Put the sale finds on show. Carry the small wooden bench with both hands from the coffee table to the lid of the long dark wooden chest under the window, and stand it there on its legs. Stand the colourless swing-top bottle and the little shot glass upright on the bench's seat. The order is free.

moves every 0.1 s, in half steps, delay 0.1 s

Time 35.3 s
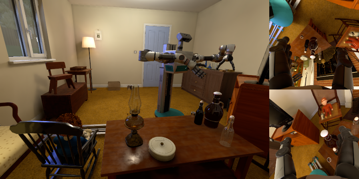C516 R657527517588542478457551425126t500424645i523574647m500574647r477574647e523499539 L756527586480595477577500436126t500576645i523426647m500426647r477426647e792501676

B505511518
B504506511
hold
hold
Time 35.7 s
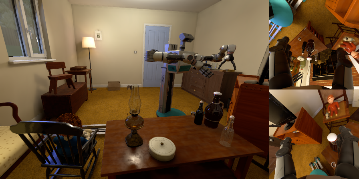C516 R670527520589542483462551423126t500424645i523574647m500574647r477574647e536499533 L766527594482595476580500441126t500576645i523426647m500426647r477426647e796501686

hold
hold
hold
hold
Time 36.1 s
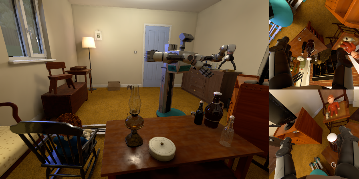C516 R670527519589542483462551423126t500424645i523574647m500574647r477574647e535499533 L765527594482595476580500441126t500576645i523426647m500426647r477426647e796501686

hold
hold
hold
hold
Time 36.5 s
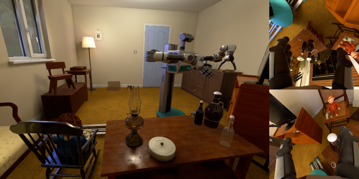C516 R670527519589542483462551423126t500424645i523574647m500574647r477574647e535499533 L765527593482595476581500441126t500576645i523426647m500426647r477426647e796501686

R500508486498502500500t500504500i500496500m500496500r500496500 L495518485502498500500t500496500i500504500m500504500r500504500
R499518469496504501500t500510500i500490500m500490500r500490500 L487536469504496501500t500490500i500510500m500510500r500510500
R500526455496506501500t500506501i500499500m500499500r500499500 L480556454506494501500t500488500i500512500m500512500r500511500
R499530447496506501500t500509503i500497501m500496501r500496501e508506491 L474570443506494501500t500490500i500511500m500511500r500510500
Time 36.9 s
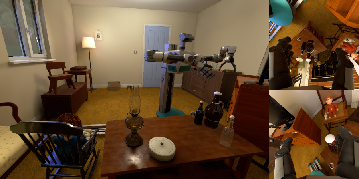C516 R670529515589542481460549423119t500431646i523567647m500567648r477567647e536499533 L764532589482596478582502442119t500570645i523433647m500433647r477433647e796502682

R498536441494508501500t500501499i500498499m500499499r500498499e508510489 L468578438506494501500t500492500i500511500m500511500r500510500
R497540437491508503500t500501499i500497499m500497499r500497499e511508486 L464582439506494501500t500493500i500511500m500511500r500510500
R497542435491508503500t500500498i500498499m500499499r500498499e515504484 L459584442504494501500t500494500i500511500m500511500r500510500
R495546436491508503500t500502499i500498499m500497499r500498499 L455584445504494499500t500494500i500511500m500511500r500510500
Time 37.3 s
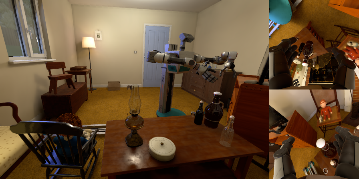C516 R670539500587542473455544423115t500434646i523566647m500566647r477565647e539500530 L755552574481597482584506447093t500559646i523448647m500448647r477447647e795511664

R493546436489508502500t500506502i500496501m500496501r500496501 L450584451504496499500t500493500i500504500m500504500r500510500
R491550437489506504500t500500499i500498500m500499500r500499500 L447584454502496498500t500492500i500504500m500504500r500503500
R488552439489506504500t500503501i500497501m500498501r500497501 L443584457500496498500t500491500i500504500m500504500r500504500
R486554443489506504500t500510501i500494501m500494501r500494501 L440582461500498498500i500500499m500500499r500499500
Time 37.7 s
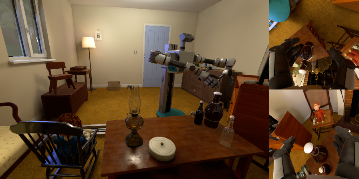C516 R669550486584542466450537422109t500436646i523562647m500563647r477563647e543501526 L744570564483597485586507449079t500552646i523454647m500454647r477454647e790521651

R483558446489504506500t500501500i500499500m500501500r500500499 L435580466500500498500t500496500i500504500m500503500r500504500e469540448
R483560446489504506500t500505501i500497500m500498500r500498500 L430578469500500498500t500500499i500502500r500501499
R481560448489504506500t500494499i500504499m500503499r500504499e527496482 L428576473498500498500t500497499i500502500m500502500r500502499
R478562451488502508500e530492481 L423576476498500498500t500499499i500501500
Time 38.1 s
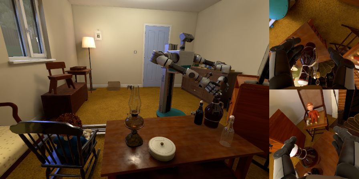C516 R667561476582542461447529420103t500440646i523559647m500561648r477560647e547501524 L731585558484598486586507450074t500548645i523457647m500457647r477456647e784528642

R477562455488502508500m500502499e523506484 L420572480498502498500t500490500i500506500m500505500r500505500
R477566459488500508500t500498499e517524487 L418568483496502497500t500499500i500499500m500499500r500501500
R474568463488500508500t500499499e517526487 L413564487494502499500t500496500i500502500m500502500r500502500
R473570467488500508500e520526489 L410564490494504499500t500501500i500497500m500498500r500498500e472530485
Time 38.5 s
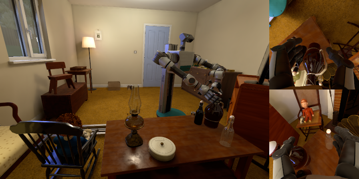C516 R662576467580543458446519418109t500436646i523563647m500563647r477563647e553502520 L714601553486598485586505448067t500544645i523459647m500459647r477459646e775538632

R474570473488498508500e516532491 L410560494494506499500e446544470
R472572477488496508500e511536496 L405554496496506501500
R473574479490496508500 L403550499494506501500i500499500
R479574482490496508500 L402546503492506501500
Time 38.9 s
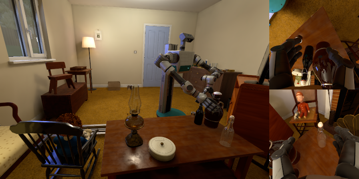C516 R656591461579543456447509415110t500436645i523563647m500563647r477563647e557509518 L694613551485597482583503445069t500544645i523457647m500458647r477457646e763548625

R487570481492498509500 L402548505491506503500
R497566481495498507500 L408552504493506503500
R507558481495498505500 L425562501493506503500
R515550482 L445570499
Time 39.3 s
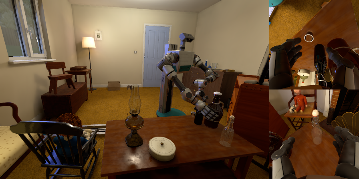C516 R654606457577545456450502414110t500435645i523563647m500563647r477563647e564516515 L673625552483596479581501441069t500544645i523457647m500457647r477457646e749557620

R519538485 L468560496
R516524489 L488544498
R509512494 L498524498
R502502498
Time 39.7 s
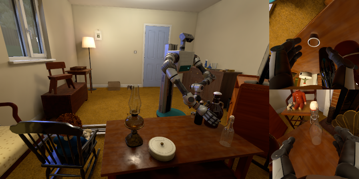C516 R658614454577545456450501413110t500435645i523563647m500563647r477563647e573522513 L667636551482596477580501440069t500544645i523457647m500457647r477457646e740564620

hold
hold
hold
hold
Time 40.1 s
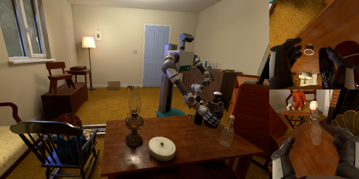C516 R658614454577545455450501414110t500435645i523563647m500563647r477563647e573522513 L667637551482596477580501440069t500544645i523457647m500457647r477457646e740564620

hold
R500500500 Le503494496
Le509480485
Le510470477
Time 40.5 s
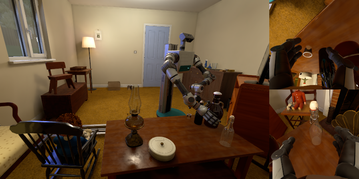C516 R658614454577545455450501414110t500435645i523563647m500563647r477563647e573522513 L667637551482596477580501440069t500544645i523457647m500457647r477457646e740564620

L498498498498498500500e508472479
R502502498 L490498496495494503500e499490492
R503506496 L483500493495486507500
R505508495 L475500490492480509500
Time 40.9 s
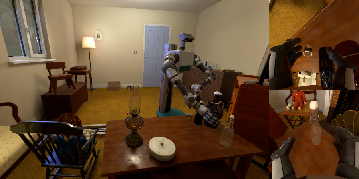C516 R658614454577545455449501414110t500435645i523563647m500563647r477563647e573523513 L666636550482595474582501443069t500544645i523457647m500457647r477457646e742559617

R507510495 L471500489488476508500
R505510493 L470498487488474508500
R505510493 L470498487488474510500
R505510493 L470500487486474510500
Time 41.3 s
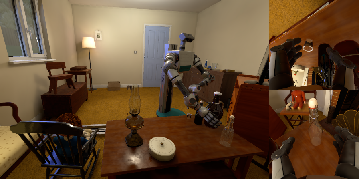C516 R659616453577545455450501414110t500435645i523563647m500563647r477563647e576524512 L660636547481591464591503459069t500544645i523457647m500457647r477457646e737565620

R505510493 L470500487486474508500
R505510493 L468500486488474508500
R507510493 L468500486488474510500
R512516492 L472506487488476508500
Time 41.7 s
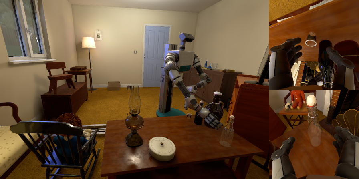C516 R661619451577545455450501414110t500435645i523563647m500563647r477563647e580526512 L652636543484586451598507480069t500544645i523457647m500457647r477457646e727574624

R517522487 L476512486491482506500
R523532484 L484524487493488505500
R530538481 L492532488
R532542479 L496536489
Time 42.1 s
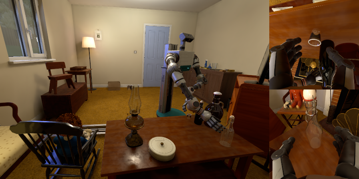C516 R665624448577545456450501413110t500435645i523563647m500563647r477563647e586530512 L649640540486583446599509489069t500544645i523457647m500457647r477457646e721577626

R532542479 L498536489
R534542482 L497536491
R532538481 L497534491
R527534482 L497530491
